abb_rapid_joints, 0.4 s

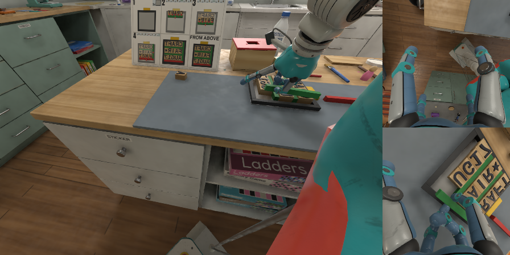R joints 6 104 -48 141 -139 61 31, 243 -482 66, 20 -28 -94, -81 -59 0, 68, tips 0 -98 105, 21 0 127, 0 -17 79, 0 0 118. L joints 131 24 -88 34 -55 115 -48, 488 63 540, -1 0 -100, 0 -100 0, 126, tips 0 73 123, 73 0 123, 0 -73 123, -73 0 123. Torso joints 439. Base. Head -42 45. Camera 137 -54 274, 53 -47 -71, -67 -74 0
T_ROB_R: MoveAbsJ [6.1,103.9,-47.9,140.9,-139.3,61.4,31.3], vmax, fine, tool0;
T_ROB_R: g_MoveTo 67.6;
T_ROB_R: Set_thumb [0.0,-98.3,105.2];
T_ROB_R: Set_index [20.9,0.0,126.5];
T_ROB_R: Set_middle [0.0,-17.2,79.1];
T_ROB_R: Set_ring [-0.4,0.0,118.2];
T_ROB_L: MoveAbsJ [130.8,23.5,-88.2,33.6,-55.0,114.8,-47.5], vmax, fine, tool0;
T_ROB_L: g_MoveTo 126.1;
T_ROB_L: Set_thumb [0.0,72.7,123.1];
T_ROB_L: Set_index [72.8,0.0,123.1];
T_ROB_L: Set_middle [0.0,-72.8,123.1];
T_ROB_L: Set_ring [-72.8,0.0,123.1];
Set_torso [439.0];
Set_base [0.0,0.0,0.0];
Set_head [-41.9,44.9];

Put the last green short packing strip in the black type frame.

T_ROB_R: MoveAbsJ [5.0,100.0,-48.8,138.9,-143.1,62.7,31.6], vmax, fine, tool0;
T_ROB_R: g_MoveTo 67.8;
T_ROB_R: Set_thumb [0.0,-97.6,105.2];
T_ROB_R: Set_index [5.2,0.0,120.2];
T_ROB_R: Set_middle [0.0,-17.3,78.9];
T_ROB_R: Set_ring [12.9,0.0,107.9];
T_ROB_L: MoveAbsJ [130.8,23.6,-88.2,33.6,-55.0,114.8,-47.5], vmax, fine, tool0;
Set_base [0.0,-0.1,0.0];
